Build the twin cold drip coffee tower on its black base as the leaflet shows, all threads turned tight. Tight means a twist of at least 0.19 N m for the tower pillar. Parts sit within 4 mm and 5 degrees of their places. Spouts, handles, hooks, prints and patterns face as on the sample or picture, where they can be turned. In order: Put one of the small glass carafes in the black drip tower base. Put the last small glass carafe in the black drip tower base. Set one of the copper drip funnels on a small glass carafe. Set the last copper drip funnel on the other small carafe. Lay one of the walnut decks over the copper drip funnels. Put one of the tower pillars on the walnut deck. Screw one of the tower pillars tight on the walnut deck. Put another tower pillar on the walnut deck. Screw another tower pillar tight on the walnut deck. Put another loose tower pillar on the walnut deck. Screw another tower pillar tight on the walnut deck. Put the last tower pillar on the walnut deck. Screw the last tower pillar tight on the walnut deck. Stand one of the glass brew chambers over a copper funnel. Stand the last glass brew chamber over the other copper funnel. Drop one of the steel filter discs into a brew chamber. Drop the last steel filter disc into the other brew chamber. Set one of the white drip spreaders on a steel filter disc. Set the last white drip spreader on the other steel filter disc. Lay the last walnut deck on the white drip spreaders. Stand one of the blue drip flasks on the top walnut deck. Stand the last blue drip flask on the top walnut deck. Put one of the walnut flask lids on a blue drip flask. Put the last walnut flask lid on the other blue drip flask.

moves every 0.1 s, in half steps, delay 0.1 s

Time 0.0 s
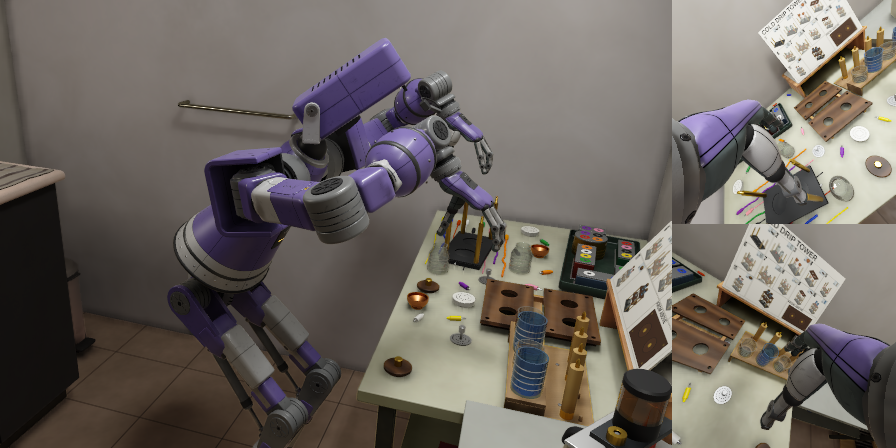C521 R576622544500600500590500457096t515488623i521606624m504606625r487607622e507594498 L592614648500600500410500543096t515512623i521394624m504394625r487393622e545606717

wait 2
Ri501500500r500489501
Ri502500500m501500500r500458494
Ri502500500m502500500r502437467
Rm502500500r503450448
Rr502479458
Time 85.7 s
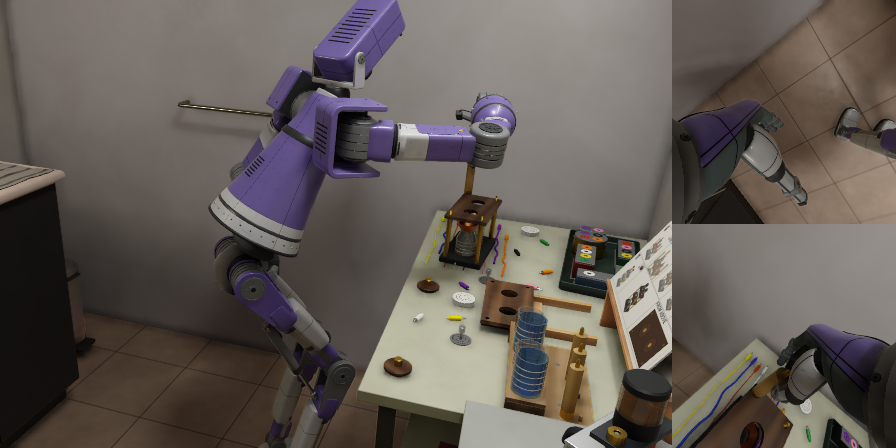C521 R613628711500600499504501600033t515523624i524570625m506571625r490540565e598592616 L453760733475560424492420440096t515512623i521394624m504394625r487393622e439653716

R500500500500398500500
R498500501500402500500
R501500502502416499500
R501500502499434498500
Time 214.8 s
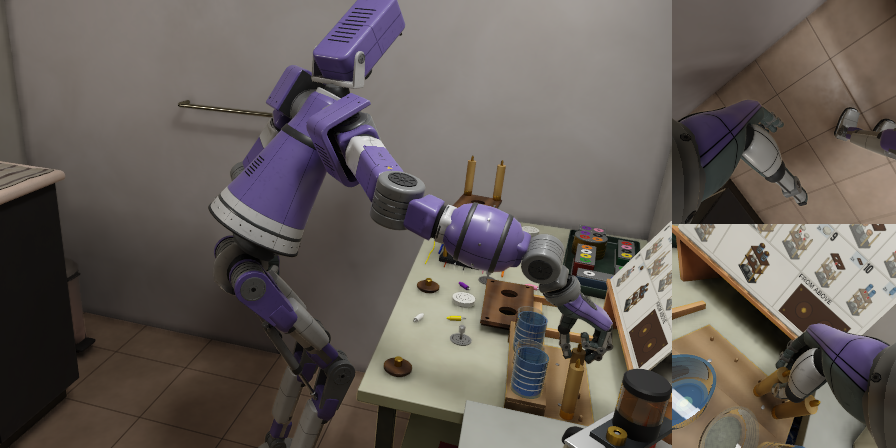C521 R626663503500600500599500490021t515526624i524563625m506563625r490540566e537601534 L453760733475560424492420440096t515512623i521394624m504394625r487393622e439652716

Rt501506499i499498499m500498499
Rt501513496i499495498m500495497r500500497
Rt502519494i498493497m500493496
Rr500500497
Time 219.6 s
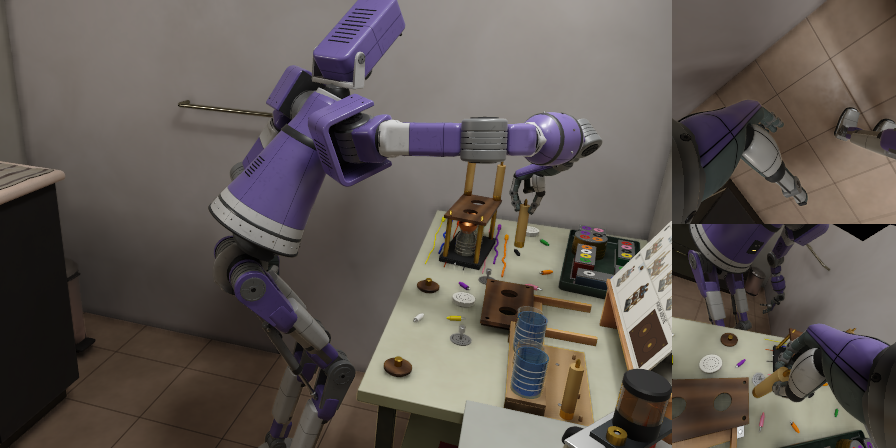C521 R626629617500600500430500572017t515529624i524560625m506561625r490542556e583576566 L453760733475560424492420440096t515512623i521394624m504394625r487393622e439653716

R470486574500460500500e526486551
R472486574502460499500e525484555
R472484574500460500500e525484562
R474486573500462500500e522482565
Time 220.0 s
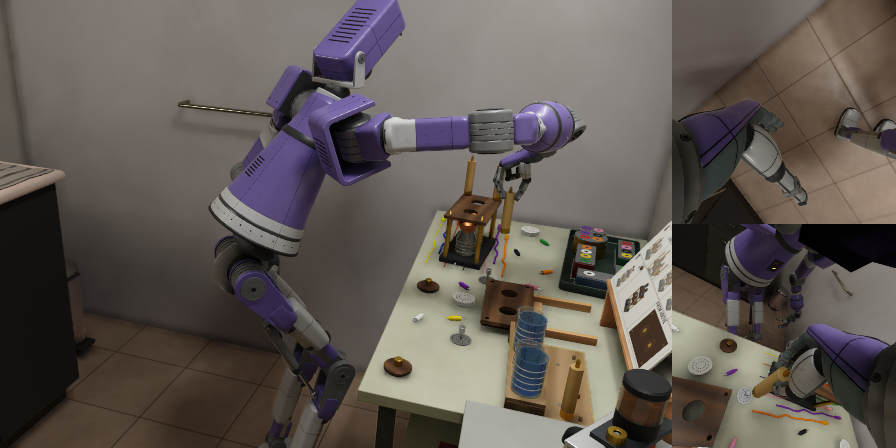C521 R620626632500600500413500549017t515529624i524560625m506561625r490542556e589573577 L453760733475560424492420440096t515512623i521394624m504394625r487393622e439652716

R474484571500462500500
R474484571500462500500
R475486567500464500500
R480490549500474500500
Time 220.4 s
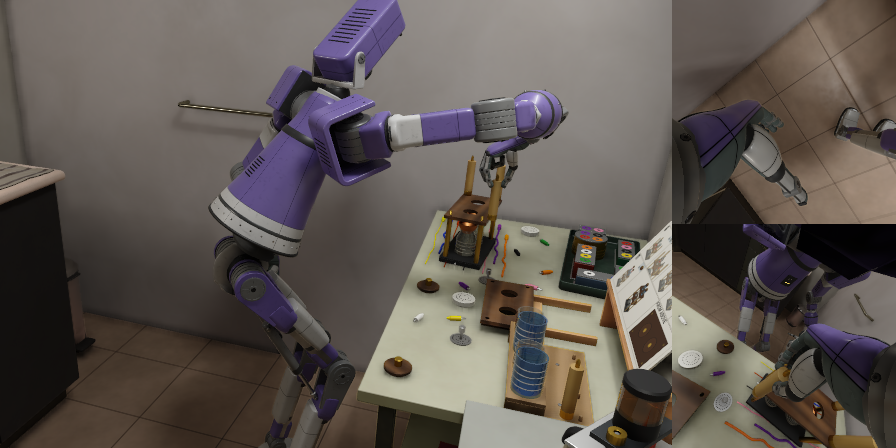C521 R615623647500600500403500523017t515529624i524560625m506561625r490542556e593570591 L453760733475560424492420440096t515512623i521394624m504394625r487393622e439653716

R487494530500482500500t500516496m500490496r500501500
R495498514
R499498504
hold
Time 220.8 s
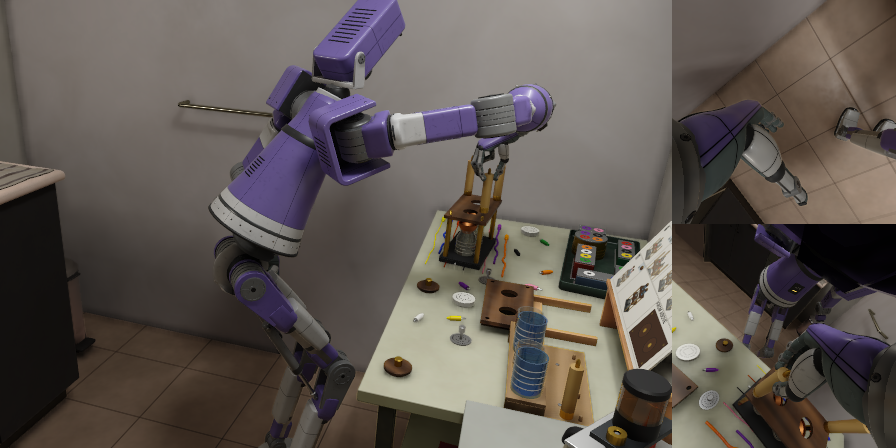C521 R612621654500600499400500508017t514528624i524560625m506561625r490543555e595570599 L453760733475560424492420440096t515512623i521394624m504394625r487393622e439653716

hold
hold
R498502499502500499500t502518495i498492497m500491496
R496506499
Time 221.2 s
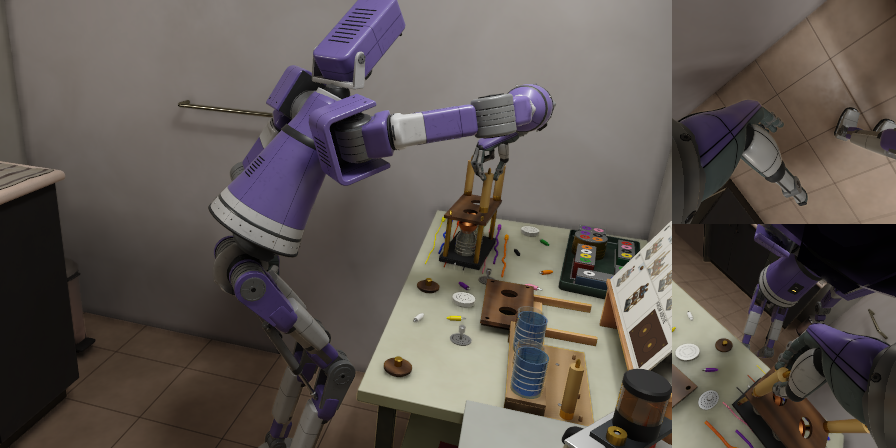C521 R612621655500600500400500509017t514528624i524560625m506561625r490543556e595570598 L453760733475560424492420440096t515512623i521394624m504394625r487393622e439653716

R496512499502500499500
R498516499e499498498
R499516498
R500514500
